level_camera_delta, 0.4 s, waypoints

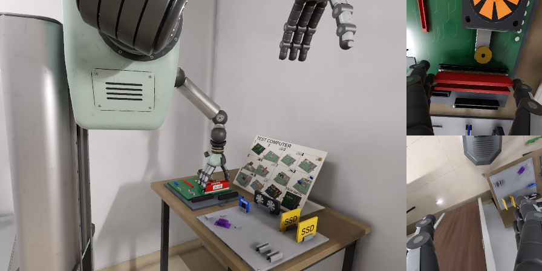R 202 -92 467, 0 100 0, -20 0 98, 126, tips 0 -75 145, 23 74 147, 0 74 147, -23 74 147. L 81 426 1122, 0 100 2, 85 0 53, 126, tips 0 73 145, 23 -78 145, 0 -72 147, -23 -78 145. Base. Camera 482, 1 18 98, 100 -5 0

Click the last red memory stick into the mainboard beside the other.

R501500502500500500500 L498510501500500501486t500462506i500500500m500559502r500500500
